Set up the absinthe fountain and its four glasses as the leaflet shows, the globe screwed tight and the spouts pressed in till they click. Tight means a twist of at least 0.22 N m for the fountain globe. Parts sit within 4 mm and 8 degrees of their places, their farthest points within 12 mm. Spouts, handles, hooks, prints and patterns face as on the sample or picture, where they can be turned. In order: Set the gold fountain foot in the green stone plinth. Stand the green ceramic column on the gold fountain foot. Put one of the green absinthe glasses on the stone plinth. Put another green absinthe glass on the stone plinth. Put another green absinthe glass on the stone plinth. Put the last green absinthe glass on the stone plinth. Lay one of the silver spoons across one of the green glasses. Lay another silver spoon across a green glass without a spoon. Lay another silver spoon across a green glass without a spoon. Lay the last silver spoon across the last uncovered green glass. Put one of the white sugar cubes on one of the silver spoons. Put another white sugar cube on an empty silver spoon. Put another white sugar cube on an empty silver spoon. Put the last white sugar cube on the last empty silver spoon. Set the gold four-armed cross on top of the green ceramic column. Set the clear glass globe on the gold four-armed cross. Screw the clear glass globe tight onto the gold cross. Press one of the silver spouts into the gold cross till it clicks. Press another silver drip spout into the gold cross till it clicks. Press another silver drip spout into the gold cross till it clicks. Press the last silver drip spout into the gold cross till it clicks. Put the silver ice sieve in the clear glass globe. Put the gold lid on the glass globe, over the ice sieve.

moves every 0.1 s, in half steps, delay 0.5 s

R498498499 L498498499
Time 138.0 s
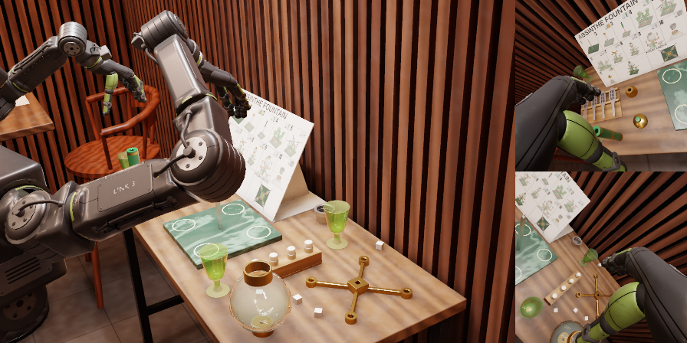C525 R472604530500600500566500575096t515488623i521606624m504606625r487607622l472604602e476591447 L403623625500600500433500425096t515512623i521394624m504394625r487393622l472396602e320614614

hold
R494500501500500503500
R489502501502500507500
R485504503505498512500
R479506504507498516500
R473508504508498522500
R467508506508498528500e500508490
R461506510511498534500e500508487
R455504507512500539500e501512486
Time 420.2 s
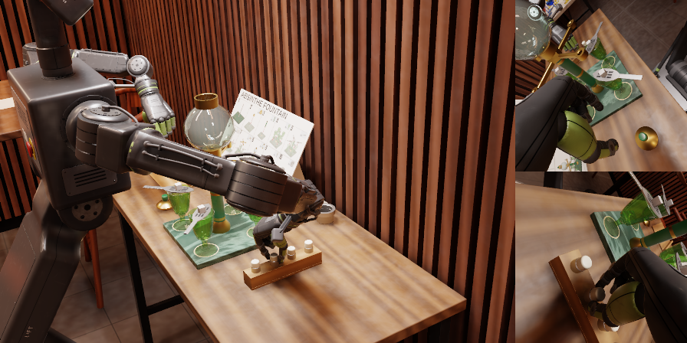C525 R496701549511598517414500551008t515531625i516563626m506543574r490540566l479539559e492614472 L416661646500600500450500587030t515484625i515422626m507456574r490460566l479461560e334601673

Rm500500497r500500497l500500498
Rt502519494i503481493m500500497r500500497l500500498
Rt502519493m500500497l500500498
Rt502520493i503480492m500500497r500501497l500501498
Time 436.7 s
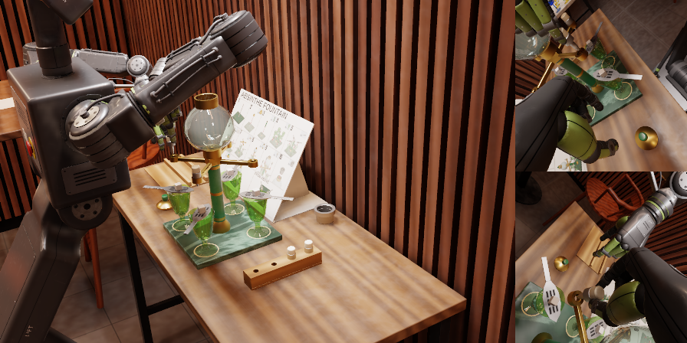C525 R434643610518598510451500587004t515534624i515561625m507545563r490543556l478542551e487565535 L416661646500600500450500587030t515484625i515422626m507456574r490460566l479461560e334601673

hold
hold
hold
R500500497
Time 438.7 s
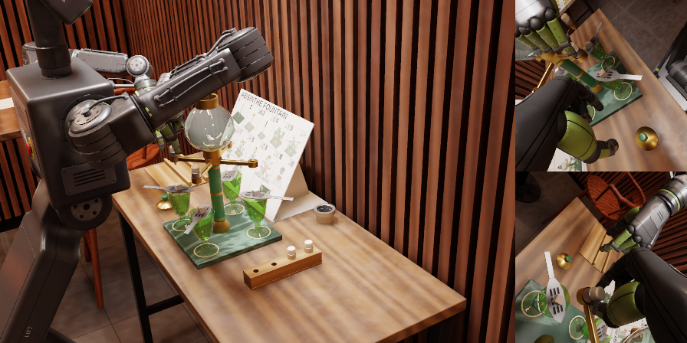C525 R434652612518598512451498587005t513532624i516560624m507545563r490543556l478542551e490574538 L416661646500600500451500587030t515484625i515422626m507456574r490460566l479461560e334601673

hold
R489498486
R489492486497498500500
R487488487
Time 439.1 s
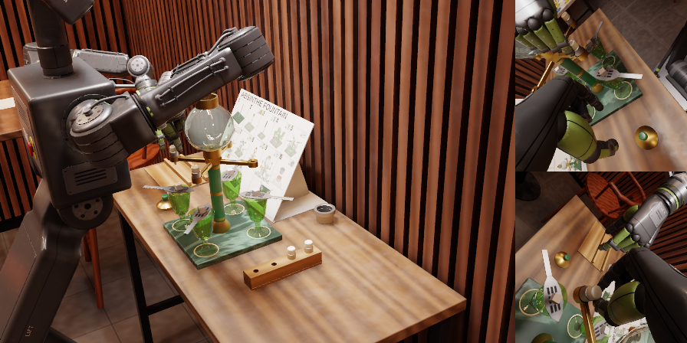C525 R436652613518598511452499588000t511543620i517554623m507545563r490543556l478542551e490573537 L417661647500600500450500587030t515484625i515422626m507456574r490460566l479461560e334601673

Rt507515494i504480491
hold
hold
Rt507515494i504478490
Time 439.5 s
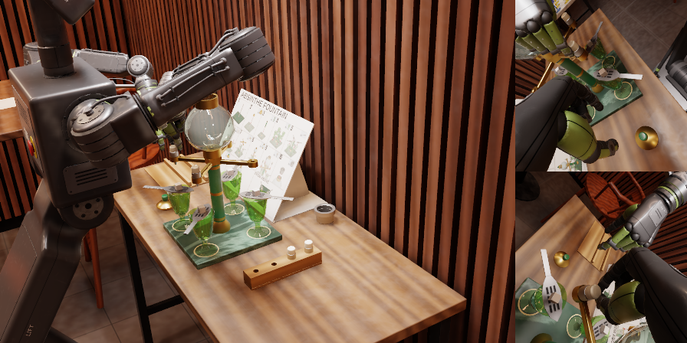C525 R436652613518598511452499588000t510544620i517554623m507545563r490543556l478542551e490573537 L416661646500600500450500587030t515484625i515422626m507456574r490460566l479461560e334601673

R490494490t507514494i504478490
R497496495t506504499i502488495m500499503r500499502l501499502
R503494500t505489503i499503500m500499504r500499504l501499503
R501484498t505481504i498511501m500499510r500498509l501498508
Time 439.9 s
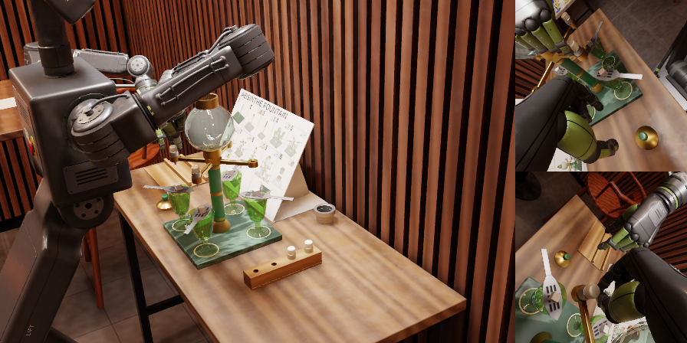C525 R436651612519598510452500587000t510547620i516555624m507545563r490543556l478542551e489572537 L416661646500600500450500587030t515484625i515422626m507456574r490460566l479461560e334601673

R501474496t504483504i498512502
R497464495t502487502r500499505
R495464493t501495501r500500502e489470491
R497478495i500501500m499500501l500499501e491478495
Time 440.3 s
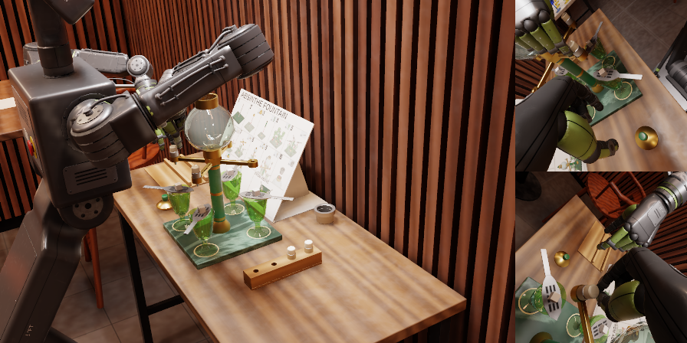C525 R437651613518598510451500587000t511545621i517554624m507544565r490542558l479541552e489572537 L416661646500600500450500587030t515484625i515422626m507456574r490460566l479461560e334601673

Rr500500501
Rt500501500
hold
R498494493t500493500i500508500
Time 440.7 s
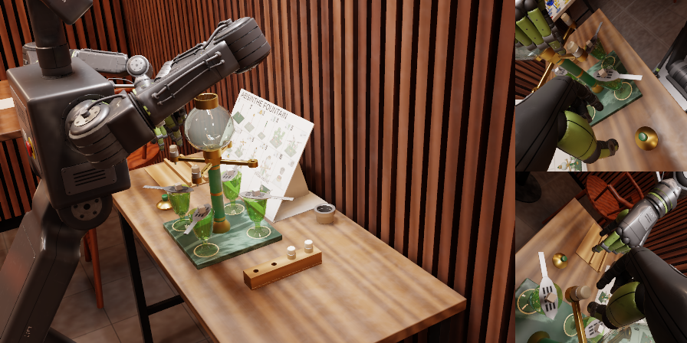C525 R436644612518598510451500587013t515527624i515566626m507544573r490541565l479540559e488567535 L416661646500600500450500587030t515484625i515422626m507456574r490460566l479461560e334601673

R495478478499498502500t500488500i500513500
R493458458500494503500
R499440432499490504500
R509436407496484505500
R528444393495480506500
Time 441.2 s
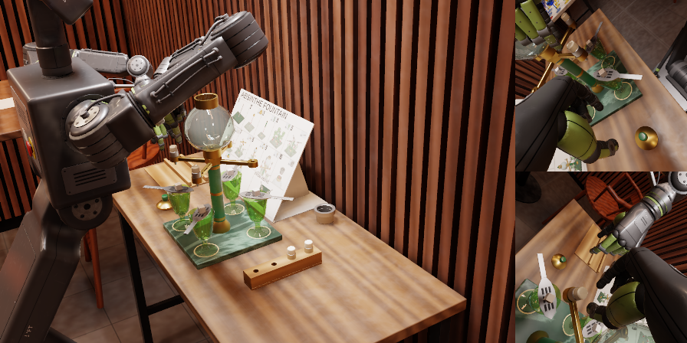C525 R436643612518598510451500587014t515526625i515567626m506544574r490541566l479539560e487565534 L416661646500600500450500587030t515484625i515422626m507456574r490460566l479461560e334601673

R547462391494478508500
R569488399492474509500e530578365
R586512410492472509500e519590382
R596534426491472508500e511590408
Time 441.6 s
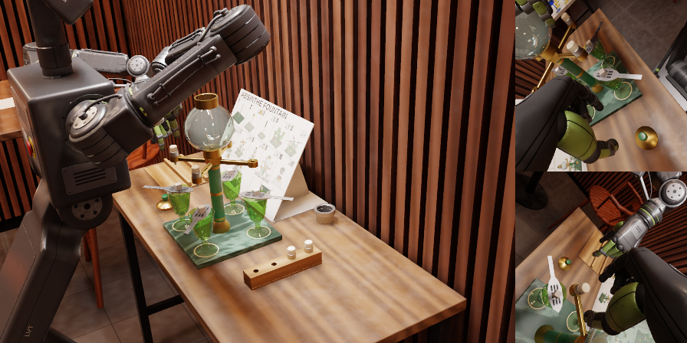C525 R436632599515598510444500583031t515516625i515579626m506544574r490541566l479539560e489560518 L416661646500600500450500587030t515484625i515422626m507456574r490460566l479461560e334601673

R599550439491474508500e503578436
R600566450491476505500
R598574459492476504500
R595582466492480504500
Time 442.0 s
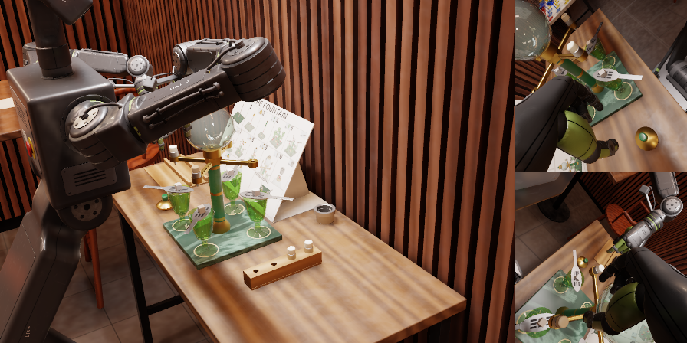C525 R450629577508599508431499572031t515515625i515579626m506544574r490541566l479539560e495575489 L416661646500600500451500587030t515484625i515422626m507456574r490460566l479461560e334601673

R592584472493484502500
R589588477496490502500e507536514
R585594479e505536512
R579598482500498497500e506538518
